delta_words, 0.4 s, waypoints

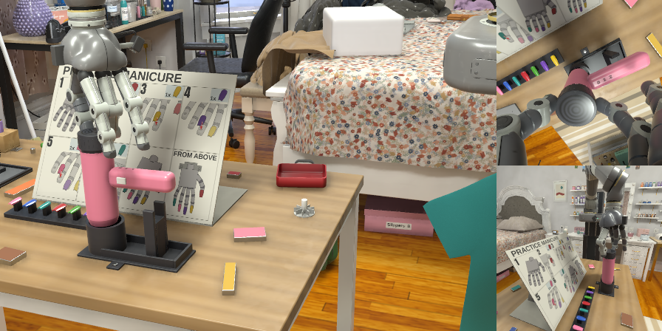R -262 336 1081, 0 100 -3, 64 -2 -77, 51, tips 0 -42 176, 30 95 176, 0 32 178, -30 94 176. Base. Camera 558, -1 35 94, 100 2 0

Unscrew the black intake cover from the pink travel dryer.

R right 1 down 6 near 6 tipaway 3 tipleft 1 close 15t500525493i500501500m500459483r500500500 B500500500
